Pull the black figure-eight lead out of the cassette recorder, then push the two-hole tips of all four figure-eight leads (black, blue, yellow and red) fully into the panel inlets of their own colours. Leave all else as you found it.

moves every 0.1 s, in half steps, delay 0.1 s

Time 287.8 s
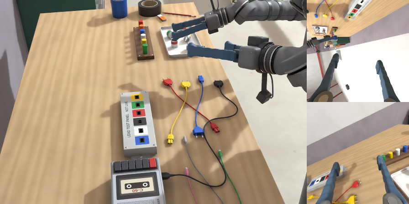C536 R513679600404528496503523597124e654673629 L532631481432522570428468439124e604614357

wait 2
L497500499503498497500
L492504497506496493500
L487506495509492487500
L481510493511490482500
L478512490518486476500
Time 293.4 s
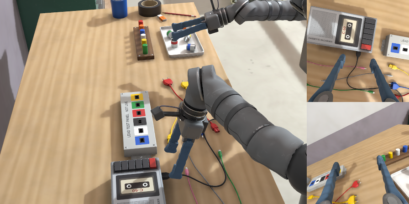C536 R513679600404528497503522597124e654673629 L509703453471596497489500599084e571641384

hold
L500500500500500500460
L500500500500500500485
hold
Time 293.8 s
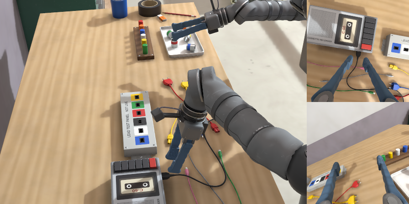C536 R513679600404528497503522597124e654673629 L509704453471596497489500599032e571641384

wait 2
L496506500
L491516500
L482532499
L477544497
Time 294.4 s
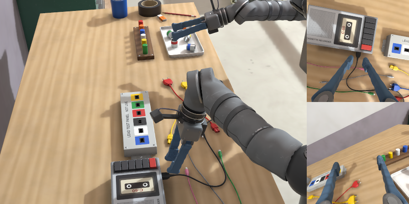C536 R513679600404528497503522597124e654673629 L507706453471596497489500599032e571643384

L481548498
L488544499
L496532500
L498522501
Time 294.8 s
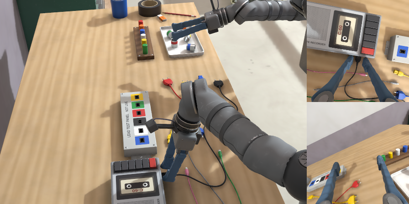C536 R513679600404528497503522597124e654673629 L505713453471596497489500599032e571648386

L500512500
hold
hold
L500500500500500500468
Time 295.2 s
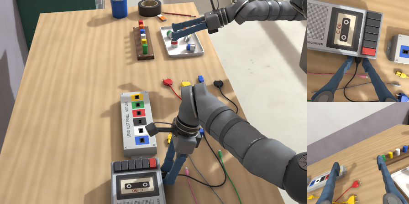C536 R513679600404528497503522597124e654673629 L505715453471596497489500599032e571649386

hold
hold
hold
hold
hold
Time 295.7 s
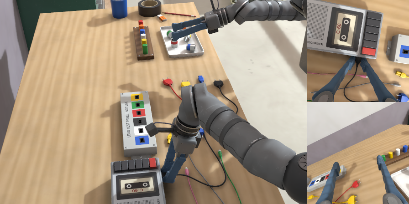C536 R513679600404528497503522597124e654673629 L505715453471596497489500599019e571649386

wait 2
L502500499
L504500500
L509500500
L519498502
L530496504
L539488504
L542464505
